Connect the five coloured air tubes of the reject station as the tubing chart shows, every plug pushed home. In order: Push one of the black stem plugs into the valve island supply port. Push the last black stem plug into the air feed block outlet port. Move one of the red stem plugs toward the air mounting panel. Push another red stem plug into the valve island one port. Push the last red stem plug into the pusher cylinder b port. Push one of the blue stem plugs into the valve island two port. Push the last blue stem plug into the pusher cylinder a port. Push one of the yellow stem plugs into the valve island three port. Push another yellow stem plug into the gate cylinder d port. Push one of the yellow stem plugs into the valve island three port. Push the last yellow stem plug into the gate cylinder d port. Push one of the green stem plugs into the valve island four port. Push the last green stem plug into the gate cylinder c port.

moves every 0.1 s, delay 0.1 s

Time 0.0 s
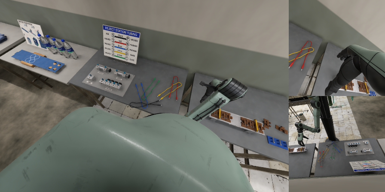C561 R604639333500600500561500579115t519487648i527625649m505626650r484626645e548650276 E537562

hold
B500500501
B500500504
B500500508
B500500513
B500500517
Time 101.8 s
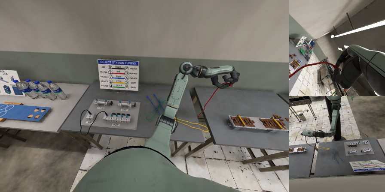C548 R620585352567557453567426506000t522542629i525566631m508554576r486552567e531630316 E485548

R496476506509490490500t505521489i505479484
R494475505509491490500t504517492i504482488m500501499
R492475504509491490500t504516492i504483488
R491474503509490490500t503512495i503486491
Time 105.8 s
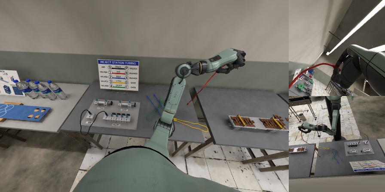C548 R614561358592539492539408498000t524541629i525566631m508555576r486552567e528635312 E485548

hold
hold
hold
hold
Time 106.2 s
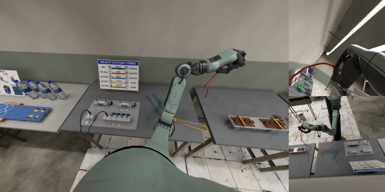C548 R614561358592539492539408498000t524541629i525566631m508555576r486552567e528635312 E485548

hold
hold
hold
Rt501512495i503488492
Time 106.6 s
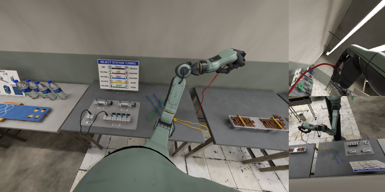C548 R614561358592539492539408498000t524541629i525566631m508555576r486552567e528635312 E485548

Rt500512495
hold
Rt502514493i498486489
Rt503512495i496488492
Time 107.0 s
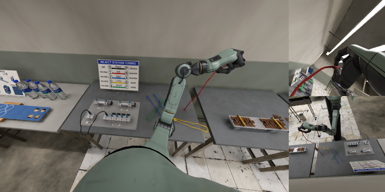C548 R614561358592539492539408498000t522542629i532565631m508555576r486552567e528635312 E485548

Rt504510495i497489492
Ri501489493
hold
Rt502511496
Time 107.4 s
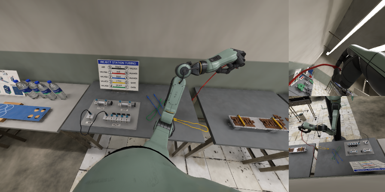C548 R614561358592539492539408498000t522542629i525566631m508555576r486552567e528635312 E485548

hold
hold
hold
hold
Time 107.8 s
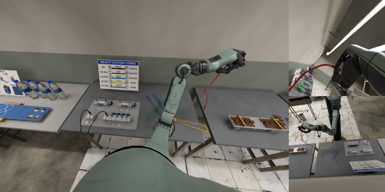C548 R614561358592539492539408498000t522542629i525566631m508555576r486552567e528635312 E485548

hold
hold
hold
hold
